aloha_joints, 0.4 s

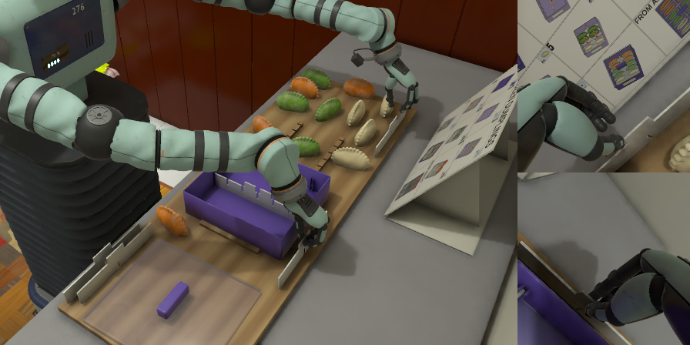R joints 85 9 -68 33 74 -70 65, 666 -1 65, -13 0 -99, 99 1 -13, 1, tips 13 31 105, 18 44 106, 3 44 106. L joints 60 55 -38 48 86 -62 15, 668 452 101, 0 0 -100, -100 1 0, 15, tips 13 -26 104, 18 -53 106, 3 -53 105. Torso joints 245. Base. Camera 928 -603 842, -38 62 -68, 85 53 1
[1.046, 0.960, -0.655, 0.836, 1.503, -1.075, 0.257, 0.18, 0.013, -0.026, 0.104, 0.018, -0.053, 0.106, 0.003, -0.053, 0.105, 1.475, 0.155, -1.183, 0.574, 1.297, -1.213, 1.143, 0.01, 0.013, 0.031, 0.105, 0.018, 0.044, 0.106, 0.003, 0.044, 0.106, 0.245, 0.000, 0.000, 0.000]

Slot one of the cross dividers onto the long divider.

[1.045, 0.961, -0.656, 0.839, 1.502, -1.076, 0.260, 0.18, 0.013, -0.026, 0.104, 0.018, -0.053, 0.105, 0.003, -0.053, 0.105, 1.480, 0.225, -1.181, 0.716, 1.283, -1.268, 1.232, 0.00, 0.013, 0.037, 0.103, 0.018, 0.040, 0.104, 0.003, 0.043, 0.104, 0.245, 0.000, 0.000, 0.000]
